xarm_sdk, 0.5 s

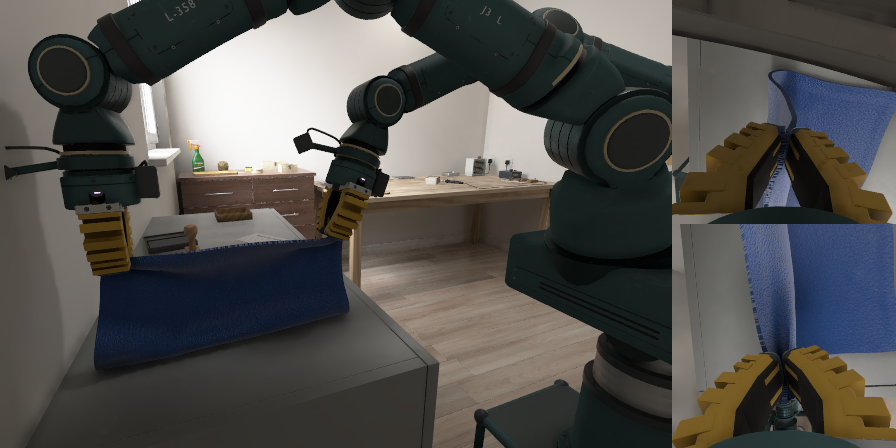R 217 502 973, -9 38 -92, 99 7 -8, 2. L 197 780 969, -8 -1 -100, 99 7 -8, 2. Camera -236 679 1107, 90 -36 -25, -37 -93 0
right.set_servo_cartesian([216.6, 502.3, 973.3, -175.3, -22.8, 92.0])
right.set_gripper_position(24)
left.set_servo_cartesian([196.8, 779.9, 969.4, -175.5, 0.1, 93.8])
left.set_gripper_position(20)

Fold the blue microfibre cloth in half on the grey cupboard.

right.set_servo_cartesian([291.5, 507.6, 895.0, -168.6, -22.6, 89.5])
right.set_gripper_position(50)
left.set_servo_cartesian([272.2, 785.3, 891.2, -169.6, -0.1, 93.9])
